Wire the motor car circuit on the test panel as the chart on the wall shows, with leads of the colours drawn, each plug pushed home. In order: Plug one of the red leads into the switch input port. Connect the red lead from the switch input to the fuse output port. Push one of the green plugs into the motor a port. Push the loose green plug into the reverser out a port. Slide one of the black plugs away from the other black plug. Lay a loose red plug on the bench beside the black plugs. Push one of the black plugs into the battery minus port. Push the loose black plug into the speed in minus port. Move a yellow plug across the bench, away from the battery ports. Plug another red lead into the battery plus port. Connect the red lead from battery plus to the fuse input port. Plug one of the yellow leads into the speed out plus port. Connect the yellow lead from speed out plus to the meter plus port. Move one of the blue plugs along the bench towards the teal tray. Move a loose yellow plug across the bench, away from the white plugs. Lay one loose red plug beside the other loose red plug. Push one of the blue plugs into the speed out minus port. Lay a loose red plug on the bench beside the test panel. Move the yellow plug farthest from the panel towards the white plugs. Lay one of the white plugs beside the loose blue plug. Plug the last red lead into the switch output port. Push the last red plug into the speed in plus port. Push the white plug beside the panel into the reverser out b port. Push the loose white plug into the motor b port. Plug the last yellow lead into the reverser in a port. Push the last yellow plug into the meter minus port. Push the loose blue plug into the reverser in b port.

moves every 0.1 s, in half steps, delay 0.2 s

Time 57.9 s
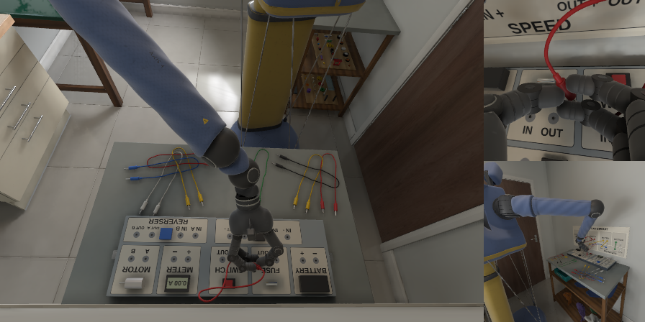C559 R526673275519569431403522496000t500489658i515510661m485503657e428546375

R527508512493494505500t500506496i500492496
R534514517491492507500t500507496i500491496m500499500e524514483
R538516519489492507500e524516483
R536516517489494505500e524522485
R530520516494496503500t500508495i500491495
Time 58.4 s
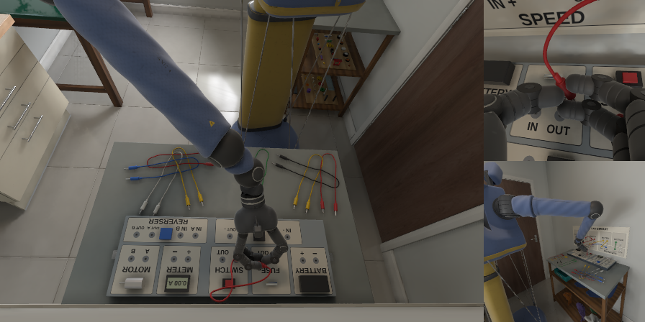C559 R531676277519567429402519492000t500488659i515510661m485503657e431547373

R519518510t500506496i500492496m500501500
R509518505t500505497i500493497m500502501
R504512502
Rm500501501
Rt500506496i500492496m500499500
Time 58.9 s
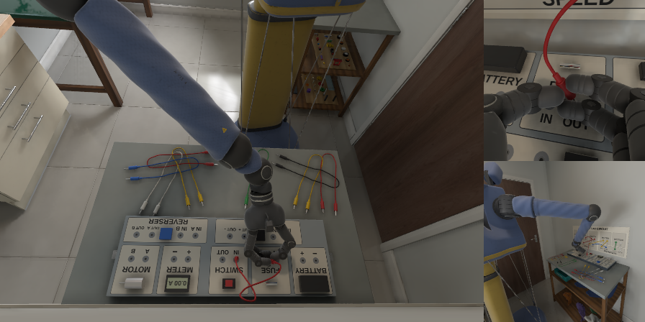C559 R537681280520565426402516488000t500489659i515510661m485503657e436552370

Rt500507496i500491496
hold
R501500504
R499504506t500505497i500493497m500502501
R499504504
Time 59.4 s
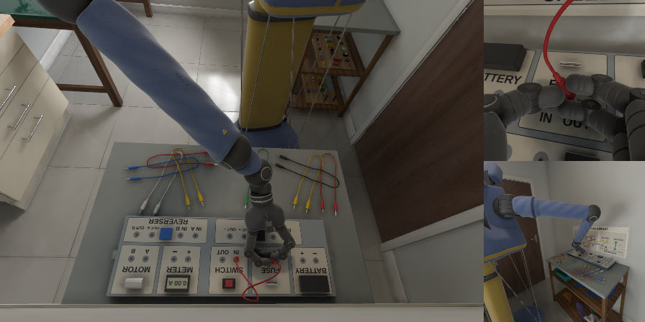C559 R537682280520564426402516488000t500489659i515510661m485503658e436552370

R500502502
R502502500t500506496i500492496m500500499
R502502500t500507495i500491495m500499499
R502502500m500499500
R502502502t500505497i500493497m500501501
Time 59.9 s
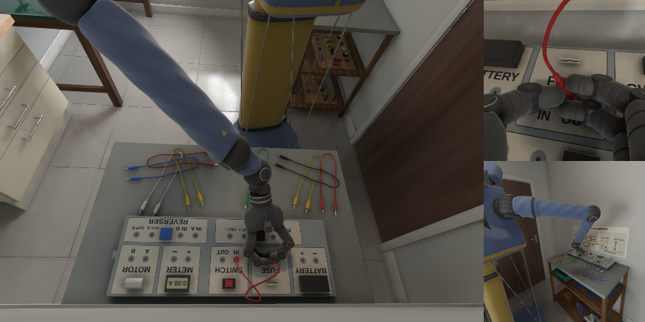C559 R537684280520565426402516488000t500489659i515510662m485504658e436553370

R502502502
R502504502i500493496
R502496502t500506496i500492496m500499500
hold
hold
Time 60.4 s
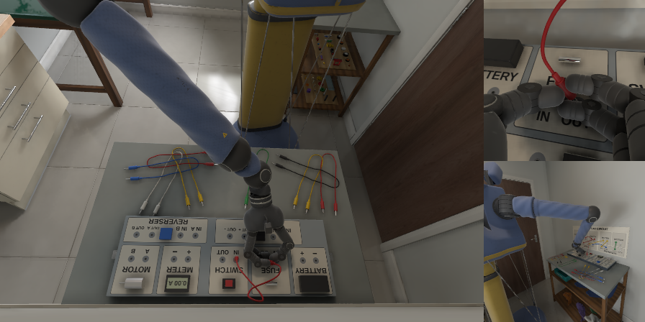C559 R537685280520564426402516488000t500489659i515510661m485504658e437554369

hold
hold
hold
R501498504t500507496
R501500504t500507495
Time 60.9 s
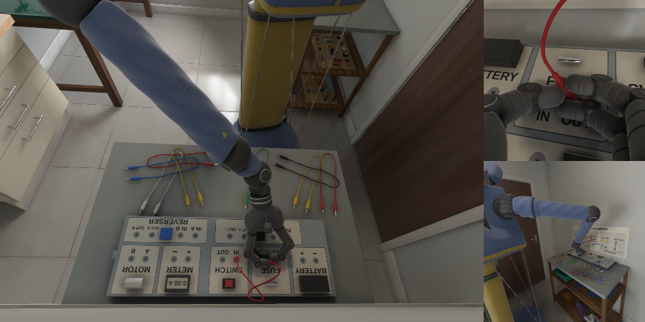C559 R537685280520565426402516488000t500489659i515510661m485503658e437554369

R499502504502502500500t500506496
R497500506508504501500t500507495
R497498508514506500500t500508495i500491495m500499499
R495500507518508498500t500509494i500490495m500498499
R493500507518510498500t500510493i500489494m500497498
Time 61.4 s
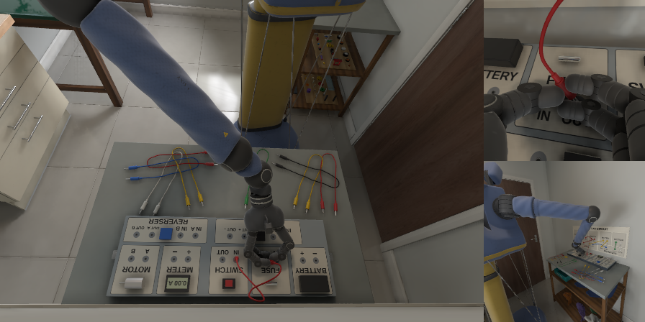C559 R537685280519566428402516489000t500489659i515510661m485503658e437553369

R493500509520508499500
R493502509520508499500
R491502511520508499500m500499499
R490502513520508501500
R490502513520510501500
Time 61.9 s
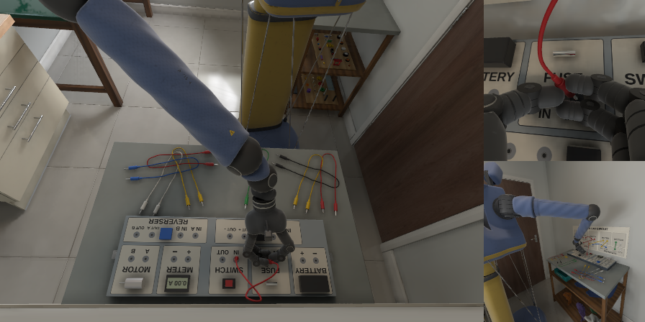C559 R536684280516577438402520499000t500488659i515510661m485502657e438551368

R492502513520510499500
R492504513520508499500
R492504513518506500500
R494504511512504502500
hold
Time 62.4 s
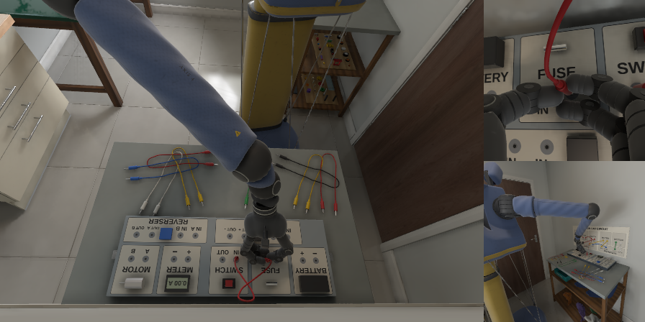C559 R534684281514585449403521509000t500488659i515510662m485502657e440548366

hold
hold
hold
hold
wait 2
R499504506t500512493i500486492m500497499
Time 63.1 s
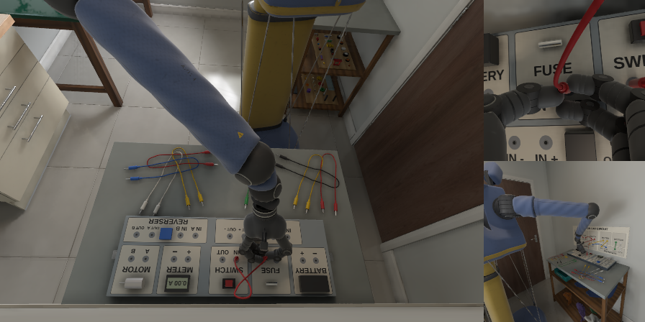C559 R534684282512588454403520512000t500488659i515511662m485502657e441548366

R499506506504502501500t500517489i500482489m500494496
R499510506508500503500i500481488m500493496
R499514506511498506500
R499514506515496506500t500517489
R497514506519494509500
R497518506521494509500
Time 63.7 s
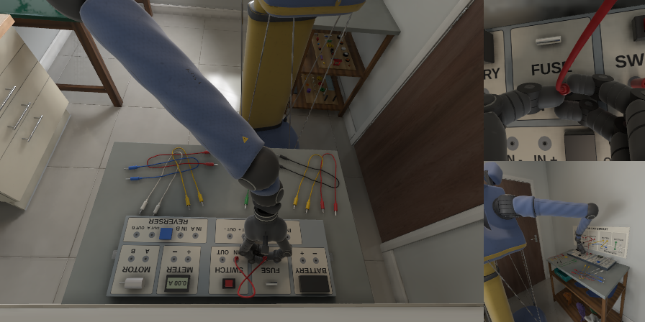C559 R534686282511590458402518513000t500488658i515511662m485500656e443548364

R497520508521496509500
R497522508517496506500
R497518508511498506500
Ri500482490
hold
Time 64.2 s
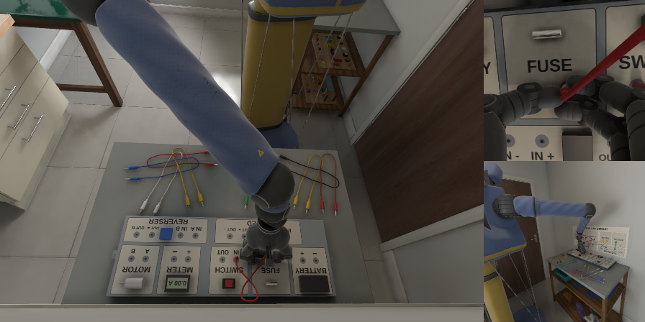C559 R534688282507596474401510510000t500489658i515511660m485500656e451547359

hold
R495512509t500509495i500490496m500497498
R495506509t500499500i500499500m500499500
R497500510t500499500i500501500m500502500
R499492508t500498500i500503500m500503500
R499478508t500497500i500504500m500505500
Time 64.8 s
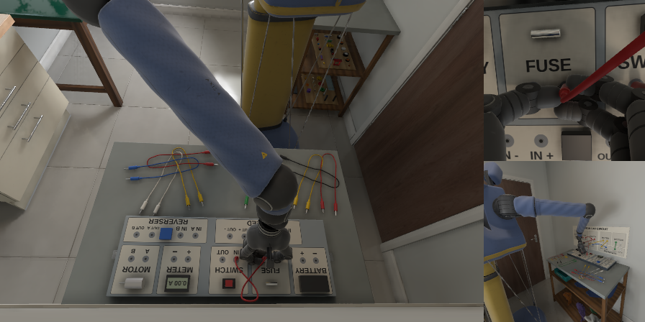C559 R533688282506597475401509510000t500487658i515511660m485500656e453546358

R501462506t500492501i500507500m500513502
R501452508t500483500i500515499m500523503
R500448512t500479503i500521502m500529505
R500442516t500486501i500516501e485470506
R497438520t500494501e483468508
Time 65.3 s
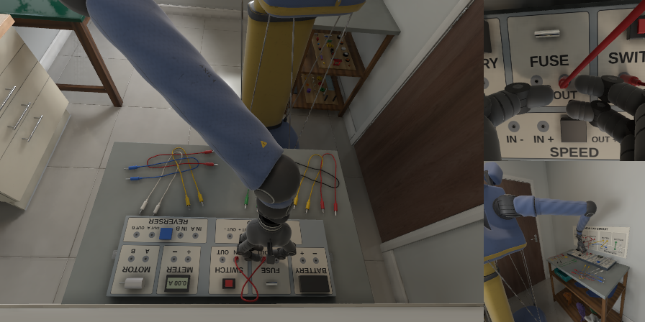C559 R533682284506597475401509510017t500477659i515520660m485513658e450543360

R497434520e481466510
R497436522m500502500
R498438518
R498450514
R501470508
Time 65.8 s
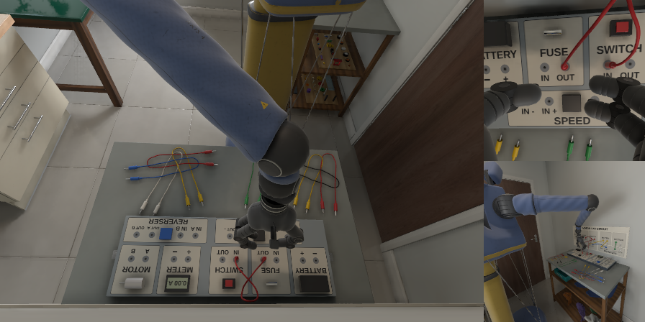C559 R531663289506597475401509510050t500463660i515536662m485535661e444533362

R501490504
hold
hold
R499496526500504498500t500504499i500495499m500496499
R496494550500512498500t500512499i500488499m500488499
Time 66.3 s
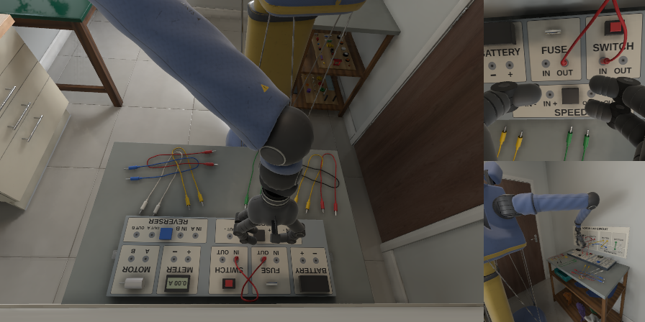C559 R531659290506597475401509510050t500463660i515536662m485535661e442530364

R493494554501528494500t500511499
R496496544499544492500t500506499i500494499m500494499
R497500538499554490500t500503499i500494499m500495499e487512508
R500498534502558488500m500496500e491510507
R498496532502558488500t500502500e487516508
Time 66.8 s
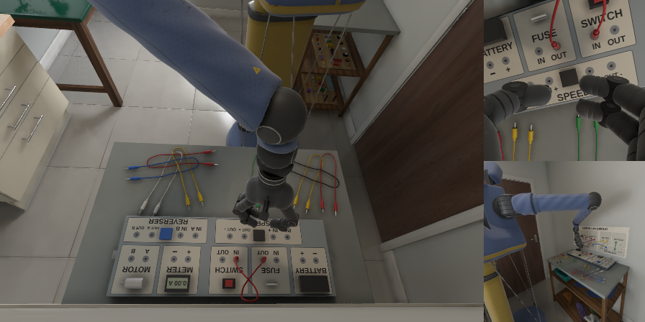C559 R530658300505596474406513530028t500474659i515525660m485524660e437532367

R498496532500558488500t500499500i500500501m500500501e485514508
R498500534498558488500t500501499i500498499m500498499e487516508
R498496532498558488500t500502500i500499500m500499500e491512507
R498498530498558488500t500503499i500498499m500497499
R498498528498558486500t500502500i500500501m500501500
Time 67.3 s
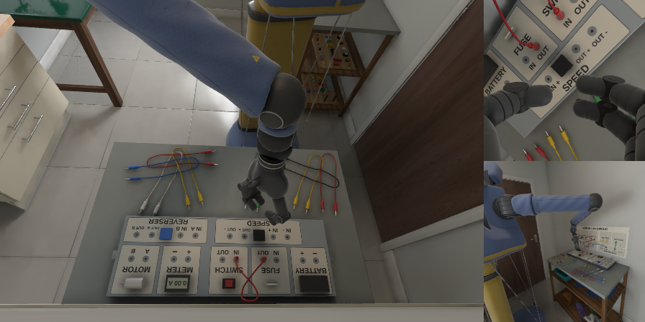C559 R528658309502596471443524579022t500476658i515521660m485521660e433534370

R498500528498558486500m500501500
R498498528498556486500
R498500530498556488500e494512503
R498500528496558485500e498508504
R501500526496558485500e500510502
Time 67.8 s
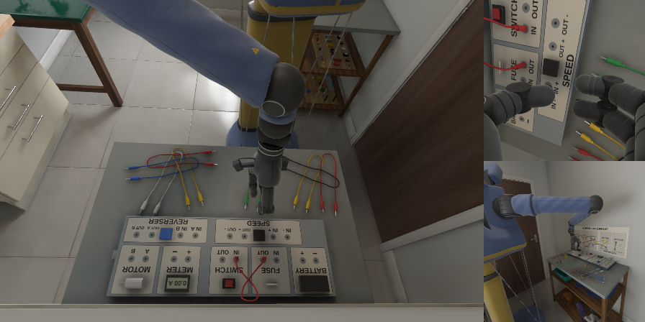C559 R527658316499595470491530595020t500478658i515521660m485521660e431538372

R499500526496556485500e498512504
R498502528494556485500
R498504528494558485500
R499506526494558483500
R501506524494556483500
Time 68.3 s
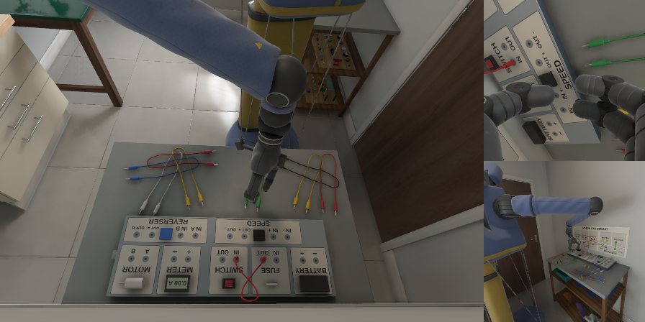C559 R526660323495594467551531580020t500478658i515521661m485521660e431541372

R499510526494556485500e498514500
R499512524494556483500e504510501
R499514522492556483500
R499516520492556483500
R499518520492556483500
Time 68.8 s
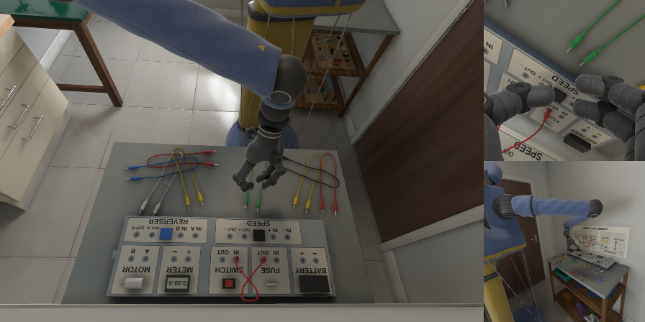C559 R526662329493593465587523544020t500478658i515521661m485521660e431545372

R500520516492556483500
R502524514492556483500
R502526512490556481500e507506495
R501526510488554480500e511492491
R501526508488554482500e511506491
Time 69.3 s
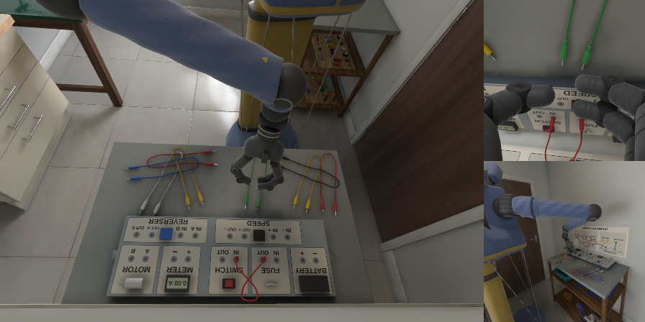C559 R525669333489592463599506485020t500478658i515521661m485521660e433551371

R501530508490554481500e506524501
R501532508490550483500
R499538510492538487500
R501546510493526489500
R501550510497514494500
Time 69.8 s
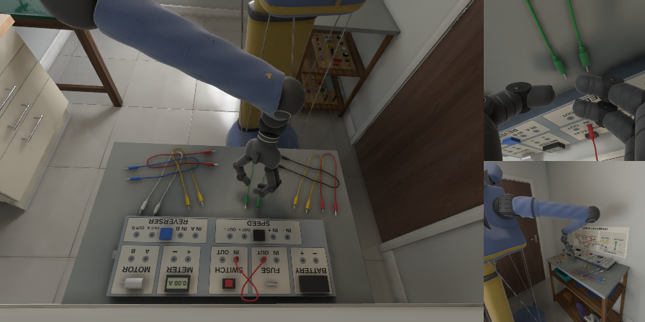C559 R525679335486591460579486440020t500478658i515521661m485521660e437554369

R501544506
R501526504e499512504
hold
hold
hold
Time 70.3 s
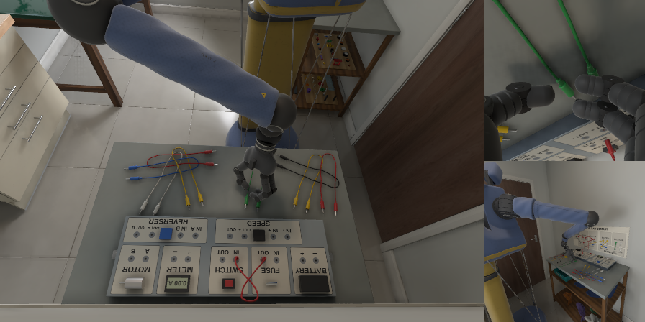C559 R524690336486591460573482434020t500478658i515521661m485521660e439562370

R502498502
R500500498
R497502496
R497502496
R497502496
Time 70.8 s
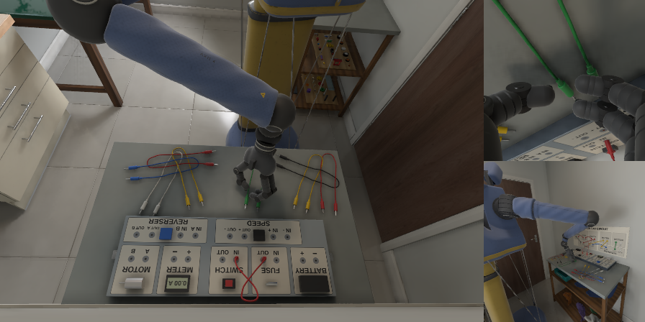C559 R524690335486591460573482434020t500478658i515521661m485521660e438562370

R497504494
R497504494500498500500
R497502496
R495502495
R497504494
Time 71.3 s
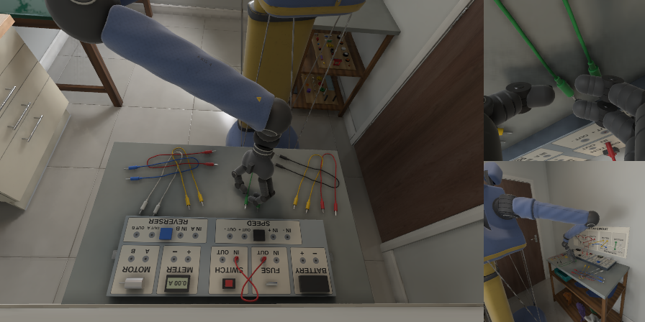C559 R523692333486591460573482434020t500478658i515521661m485521660e437562371

R497504494
R497502496
R496504498
R498506498
R500506498
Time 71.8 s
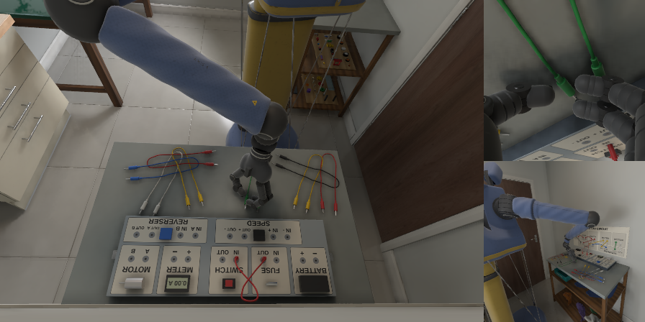C559 R522694331486591460573482434020t500478658i515521661m485521660e436563372

R500506498
R500506498
R502496502
R501496504i500501500
hold
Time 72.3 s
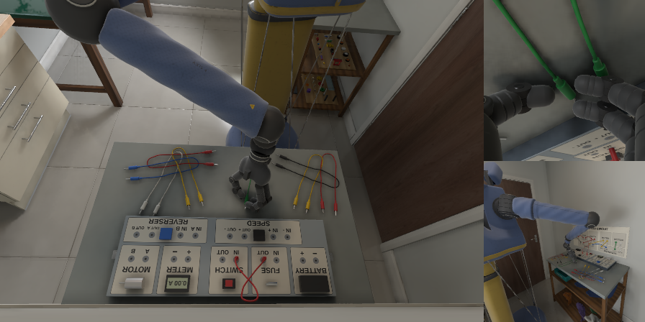C559 R521696330486591460573482434020t500478658i515520660m485521660e436564372

hold
hold
hold
Ri500499500m500499500
Rt500505500i500495500m500495500
R502498502
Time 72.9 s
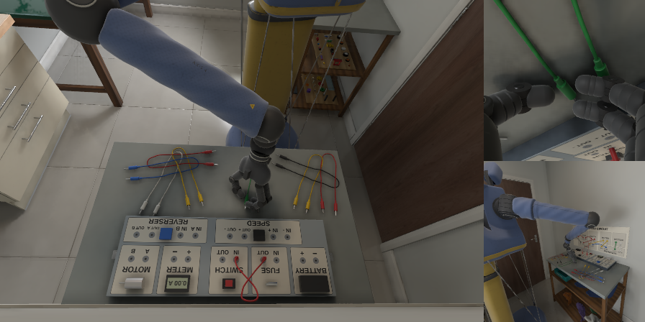C559 R521695330486591460573482434020t500478658i515521660m485521660e436564373

Ri500495500m500495500
Rt500503500i500495500m500495500
Rt500503500m500495500
Rt500503500i500495500m500495500
Rt500504500m500495500
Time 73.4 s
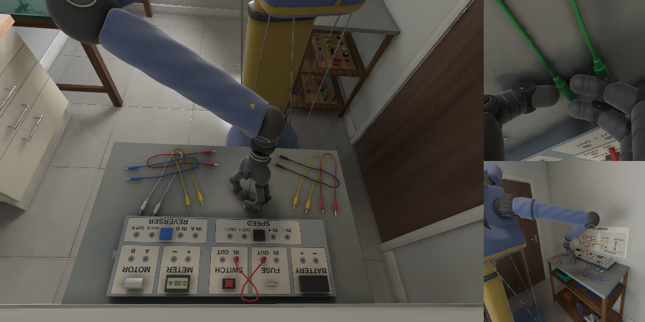C559 R521695330486591460573482434008t500484658i515514660m485514660e436564373

Rt500499500i500496500m500495500
Rt500501499i500499500m500500499
Rt500505496i500497498m500498498
Rt500509495i500495497m500496497
Ri500493497m500495497
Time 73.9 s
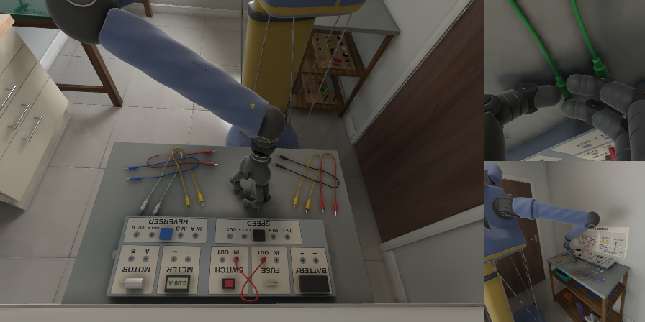C559 R521695330487591460573482434002t500485659i515511660m485508660e436564373

Rt500508496i500492497m500496498
Ri500491496m500497499
R502494502t500508495i500490496
R501486504
R501476506t500507496i500491496
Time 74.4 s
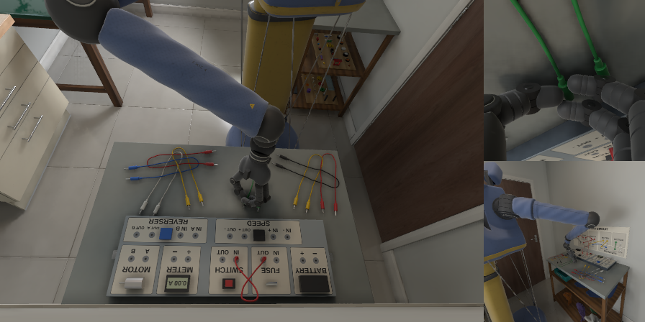C559 R521695330486591460573482434000t500488658i515513660m485503656e436564373

R503468506t500504498i500493497m500502502
R505462507t500503499i500494498m500503502
R503456506
R503466506t500504498i500493497m500501501
R501484504t500505497i500493496m500499500
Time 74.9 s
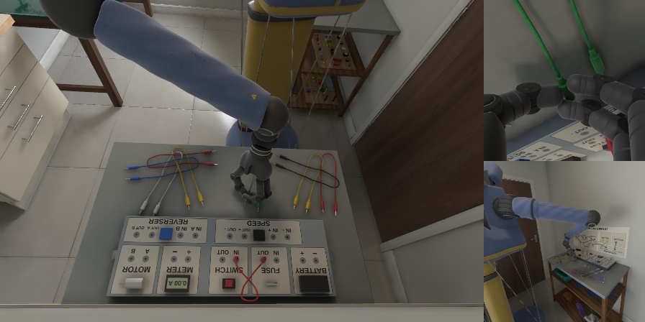C559 R521689331487591460574482435000t500488659i515512660m485504657e434561373

Rt500506496i500492496
Rm500498499
hold
R497478506500498502500t500505498m500501501e492488503
R488452513t500504498i500493497e481470508
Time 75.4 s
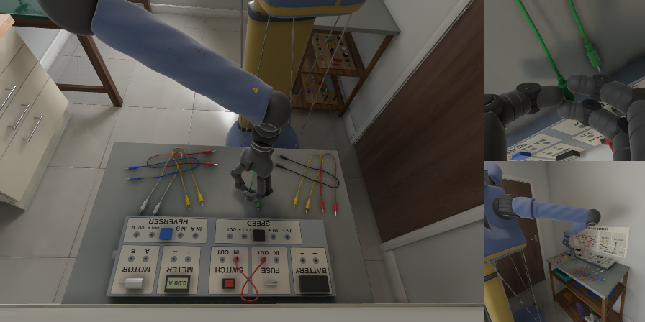C559 R521685332486591460573482435000t500488659i515512661m485503657e434560373

R477432519501488508500e474458511
R471424522502472518500i500493496
R463428521503462527500t500506497i500492496m500499500
R451436520506458531500t500507496i500491495
R441450517506456533500m500498499
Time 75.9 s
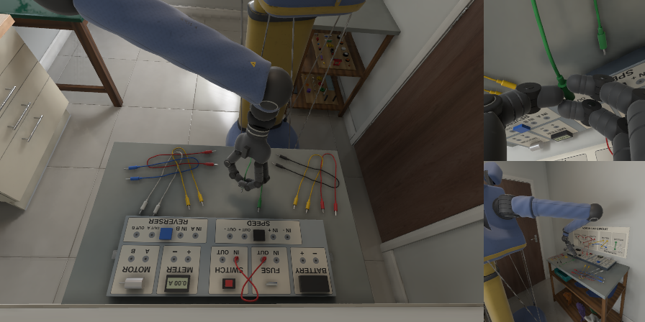C559 R515670336485589458584489447000t500488659i515512661m485504658e430551374

R432464513506454533500t500508495i500489494e459470533
R430476511508454535500t500509494m500498498e464462528
R430480509510456536500e478440517
R435486506510458536500t500510494i500488493m500497499e480446516
R433492503510456536500e467474534
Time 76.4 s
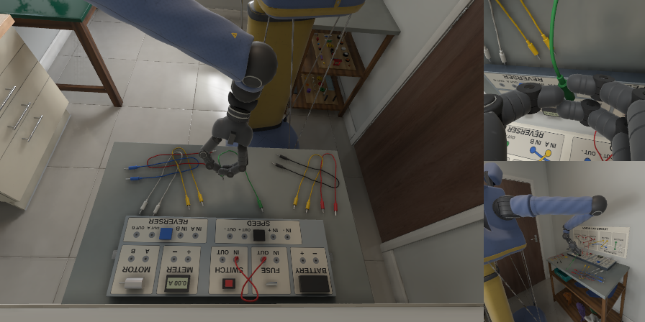C559 R497660339477586454597520488000t500488659i515512661m485502657e420542381

R434492498510456536500
R434492494512458536500
R438490484512458536500
R443494474513458538500
R448494467513458538500
